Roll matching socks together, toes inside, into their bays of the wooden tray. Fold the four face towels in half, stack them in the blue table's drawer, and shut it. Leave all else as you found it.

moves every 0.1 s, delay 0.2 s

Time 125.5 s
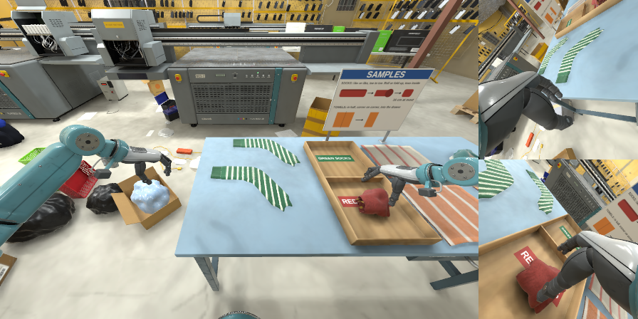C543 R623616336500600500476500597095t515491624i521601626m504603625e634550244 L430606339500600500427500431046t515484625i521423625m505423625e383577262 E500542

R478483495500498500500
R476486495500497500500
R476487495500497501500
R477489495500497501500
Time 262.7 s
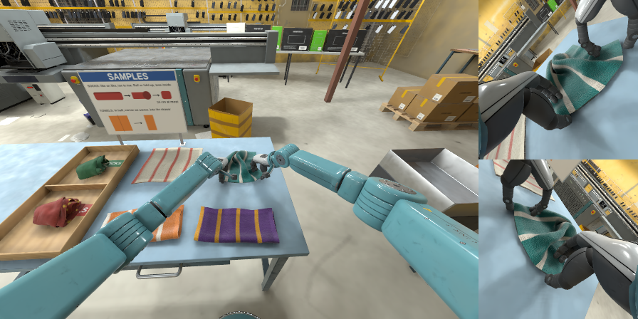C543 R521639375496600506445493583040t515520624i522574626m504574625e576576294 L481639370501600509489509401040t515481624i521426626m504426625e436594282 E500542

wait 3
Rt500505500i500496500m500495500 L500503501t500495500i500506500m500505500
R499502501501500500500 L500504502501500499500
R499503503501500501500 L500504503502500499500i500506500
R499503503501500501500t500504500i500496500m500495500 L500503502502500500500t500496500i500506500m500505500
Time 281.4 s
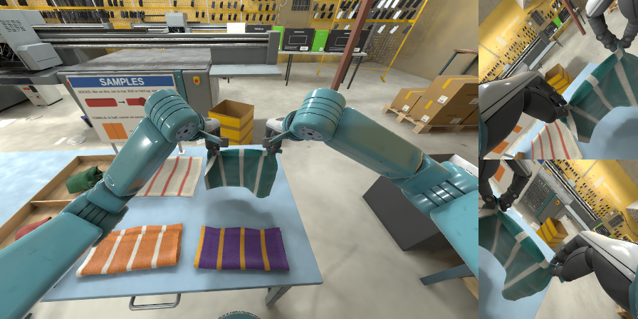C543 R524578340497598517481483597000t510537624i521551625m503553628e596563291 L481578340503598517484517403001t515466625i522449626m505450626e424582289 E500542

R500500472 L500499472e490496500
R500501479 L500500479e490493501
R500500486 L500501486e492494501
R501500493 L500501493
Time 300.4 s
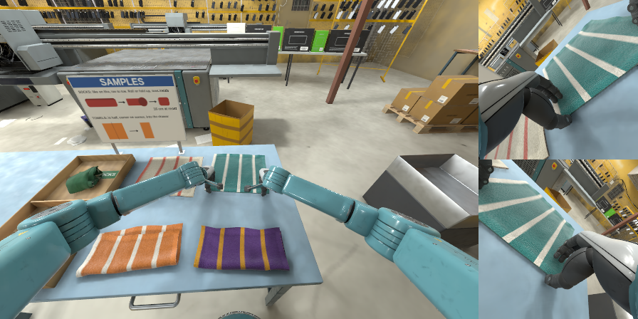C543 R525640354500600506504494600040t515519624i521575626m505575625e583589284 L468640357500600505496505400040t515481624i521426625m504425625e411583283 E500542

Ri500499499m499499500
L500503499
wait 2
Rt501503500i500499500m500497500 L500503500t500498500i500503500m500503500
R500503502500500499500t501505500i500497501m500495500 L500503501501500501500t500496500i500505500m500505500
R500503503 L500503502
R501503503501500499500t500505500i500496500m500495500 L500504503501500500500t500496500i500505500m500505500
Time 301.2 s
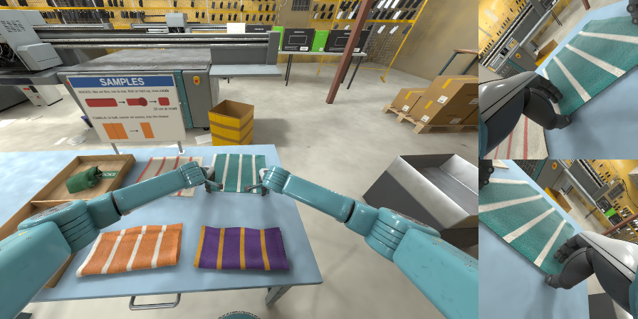C543 R525640354500600505504495600039t515519624i521573625m504573625e583589284 L468640357500600505496505400038t515480624i521427625m504427625e411583283 E500542

R501503503t500505500i500494500m500495500 L500504504t500496500i500505500m500505500
R501503504501500500500t500505500i500494500m500495500 L500504504501500500500t500495500m500505500
R501503504502500500500t500505500m500495500 L500503504502500500500i500505500m500505500
R501503504t500506500i500494500m500495500 L500503503502500500500t500495500i500505500m500505500
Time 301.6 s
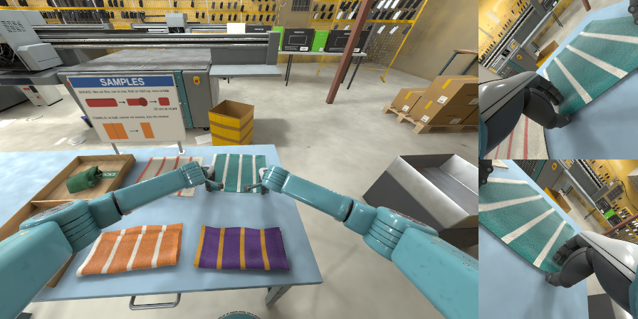C543 R525640355501600506504494600029t515523625i521568625m504567625e583589284 L469640359500600507496507400030t515478624i521433625m504433625e412583284 E500542

R501503504502501500500t500506500i500494500m500495500 L500504503502500500500t500495500i500505500m500505500
R501503504502501500500t500506500i500494500m500495500 L500504504502500500500t500494500i500505500m500505500
R501503503503500499500t500506500i500494500m500495500 L499504503503500500500t500494500i500505500m500505500
R500503503504500499500t500506500i500494500m500495500 L499504503503500500500t500494500i500505500m500505500
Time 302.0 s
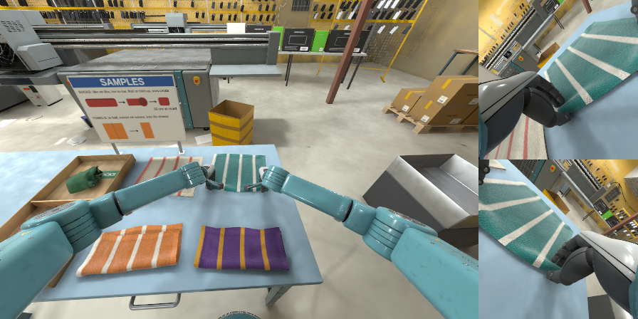C543 R525640357500600509504491599017t515529625i521561626m504561625e582589284 L469640360500600509496509401021t515475625i521438625m504439625e412584284 E500542

R500503503504500500500t500506500i500494500m500495500 L499504503504500500500t500494500i500505500m500505500
R501503503505500500500t500507500i500493500m500495500 L500503503505500500500t500494500i500505500m500505500
R501504503505500499500t501509499i500493499m500494500 L500504502506500500500t500494500i500506500m500505500
R501504502504500499500t500509499i500491498m500494500 L499504502t500493499i500507499m500505500
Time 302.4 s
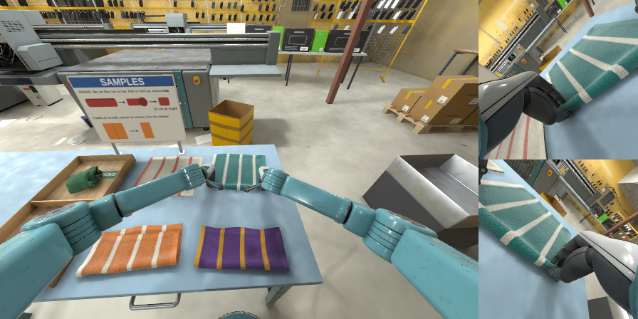C543 R525639358501599514504486599008t515532625i521556626m504556626e582589284 L469639361501599514495514401010t515469625i521444626m504445625e412584283 E500542

R501503501t500505499m500494500 Li500508498m500506499
Rt501511497i499492497m501496498 Lt500496499i500508498m500507499
Rt503526490i498484493m501492495 Lt501482495i499512496m501506497
Rt505539482i497476488m501488492 L499504500t503469488i498520491m501510494
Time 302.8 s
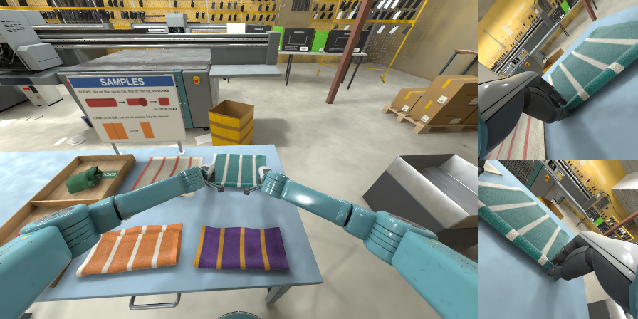C543 R524639359501598519504481598003t514534626i521552626m504551627e583590283 L469639362501598519495519402006t515469625i522447626m503448627e412585282 E500542

Rt505542479i497473486m501486492 Lt505459480i496526486m502513491
Lt504463481m501513492
R501503500
L500503500t504464482
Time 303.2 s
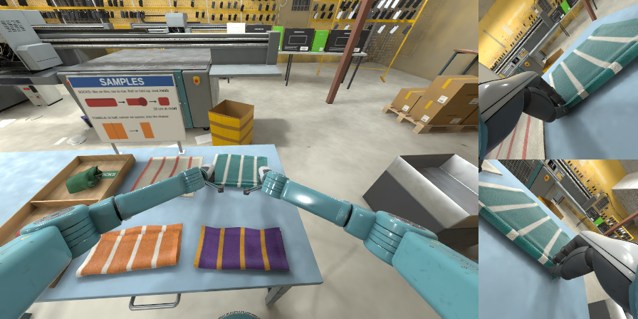C543 R525639359501598519504481598000t515537625i521552626m503550625e583590282 L469639362501598519495519402000t515463624i521449626m502451625e412585282 E500542

hold
R501503500
hold
R501503499 L499502499
R501500495499500500500 L499500495
R500497489 L499497490
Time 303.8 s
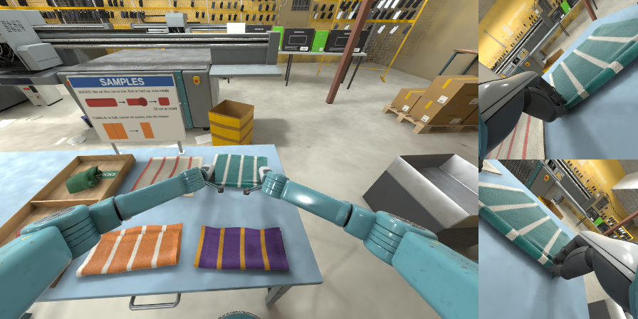C543 R525639359501598519504481598000t515537625i522552626m506551625e583590282 L469640362501598519495519402000t517463624i522449626m507450625e412586282 E500542

R500493483499500500500 L499492483
R499490479499500501500 L498489479
R499489477 L498489477499500500500
R499491477499501500500 L499491476
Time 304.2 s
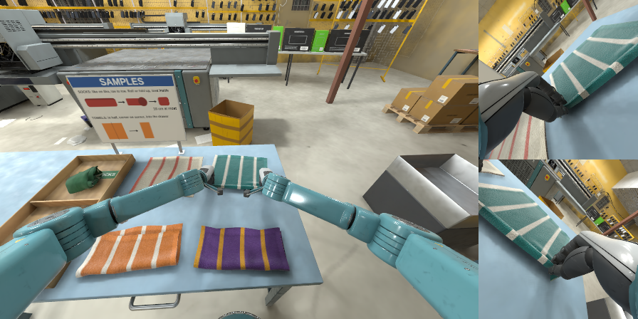C543 R525638354501598518504482598000t515537625i522552626m506550625e585591281 L469638357501598519495519402000t517463624i522449626m507450625e409586280 E500542

R499493476 L499493476
R499494476499500500500e508500496 L499495475499500500500e489499494
R499495475 L498495475
R499496475499500500500 L498496475
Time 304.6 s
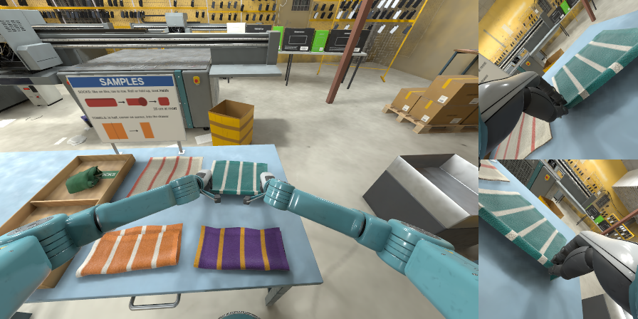C543 R524634344501598517505483598000t515537625i522552626m506550625e589592278 L468634347501598518496518402000t517463624i522449626m507450625e403586276 E500542

R498497474 L499497475499500500500
R499496475 L499497475
R499496475499500499500 L499497475499500501500
R499497475 L499497475
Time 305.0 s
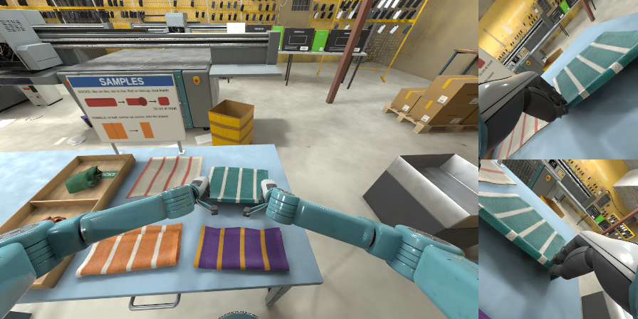C543 R524632333500599517505483599000t515537625i522552626m506550625e592593275 L468632336501598517496517402000t517463624i522449626m507450625e399586272 E500542

R499497475499500500500e503502495 L498496475499500500500e493499493
R499496475 L498497475e493498493
R498496475499500500500 L499497475499500500500
R499497475 L499497474
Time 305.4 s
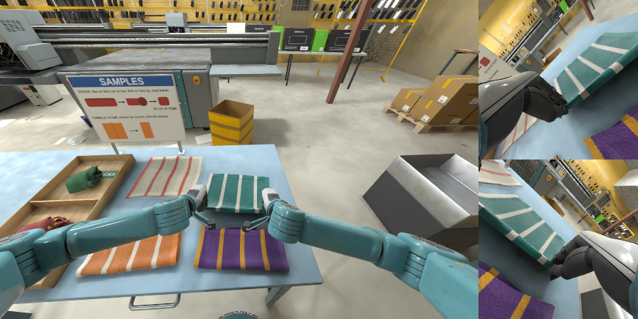C543 R523630321501599516505484599000t515537625i522552626m506550625e593595272 L467630324501599516496516401000t517463624i522449626m507450625e395587268 E500542

R499498474499500500500 L498498474
R499497475 L499497475499500500500
R498494478498500500500 L499494478498500500500
R499491484497500500500 L499491484497500501500
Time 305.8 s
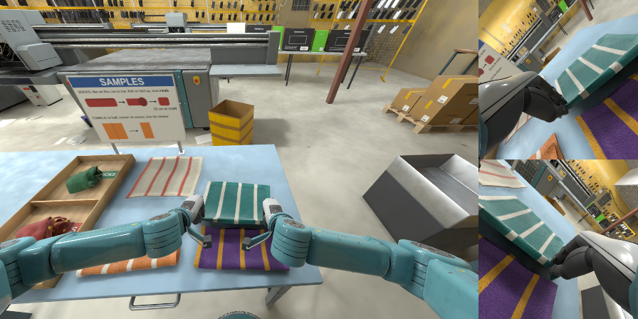C543 R523629311500599515505485599000t515537625i522552626m506550625e593597269 L467629314501599516496516401000t517463624i522449626m507450625e393588265 E500542

R500487499495500500500 L500487499495500501500
R501486514494500500500e497491515 L501486514494500500500e504489517
R501491523494500500500e498489515 L501491523494500500500
R501498526494500500500e499491511 L501498526494500500500
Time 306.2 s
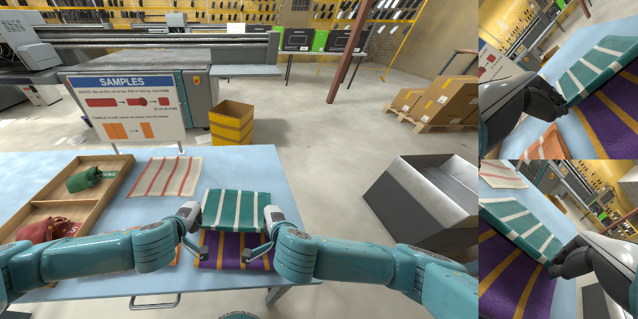C543 R522624306500600510505490599000t515537625i522552626m506550625e592597271 L467624309500599510496510401000t517463624i522449626m507450625e393586267 E500542

R501502526495500500500 L502502526495500500500
R502505526496500500500 L501505526495500500500
R502508525496500501500 L501507526496500500500
R501510524496500501500 L501509524496500500500
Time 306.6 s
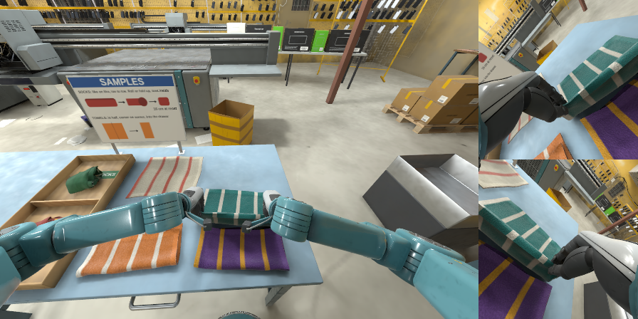C543 R523623316500600501505499600000t515537625i522552626m506550625e591594275 L467624319500600502496502400000t517463624i522449626m507450625e396583272 E500542

R501512521496500500500 L501512521496500501500
R501512518496500500500 L500512518497500501500
R501510513 L501510513498500500500
R501507508499500500500 L500507508498500500500
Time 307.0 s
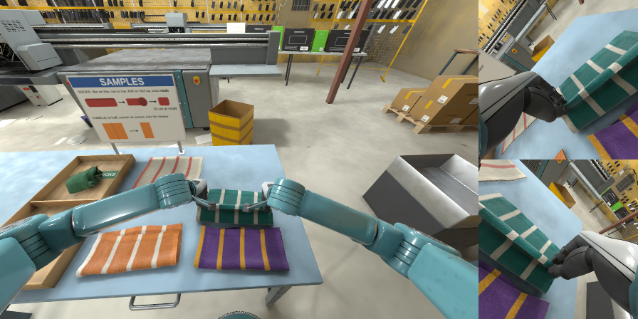C543 R523627325500600495505505600000t515537625i522551626m506550625e590593277 L467627328499600496496496400000t517463624i522449626m507450625e399583275 E500542

R501504503499500500500 L500504504
R500501501
hold
hold
